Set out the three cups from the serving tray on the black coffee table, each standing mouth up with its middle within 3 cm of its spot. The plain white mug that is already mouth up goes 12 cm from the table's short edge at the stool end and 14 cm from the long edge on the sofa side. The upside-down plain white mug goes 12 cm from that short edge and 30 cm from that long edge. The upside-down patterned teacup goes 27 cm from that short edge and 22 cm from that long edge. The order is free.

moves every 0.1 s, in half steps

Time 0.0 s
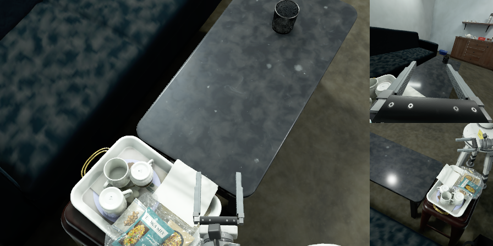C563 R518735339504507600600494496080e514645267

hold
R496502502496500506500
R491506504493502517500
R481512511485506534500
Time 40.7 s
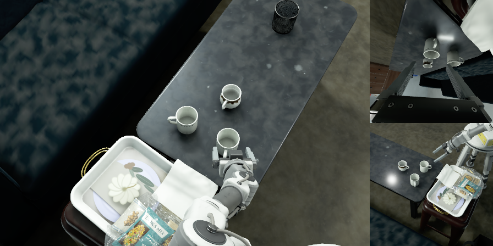C563 R530776372501573569400500502080e503663281

hold
hold
hold
hold
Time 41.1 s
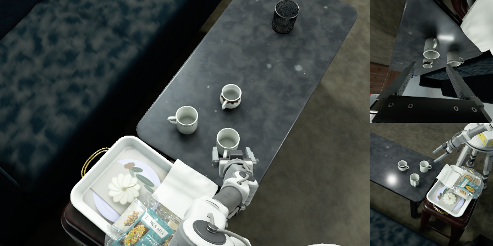C563 R530776372501573569400500502080e503663281

done
